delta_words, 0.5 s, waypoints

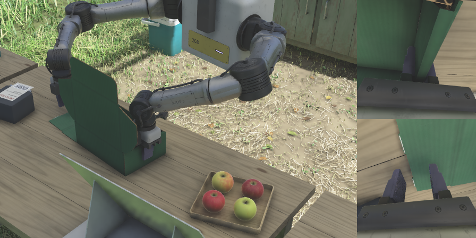R -383 1004 1675, 7 99 -7, 70 -10 -70, 44. L -91 1003 1381, 0 100 -1, 71 -1 -71, 9. Base. Camera 1846, 1 54 84, 100 -1 0

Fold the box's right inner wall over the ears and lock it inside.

R right 7 down 27 near 2 cw 1 L down 2 tipaway 0 close 3
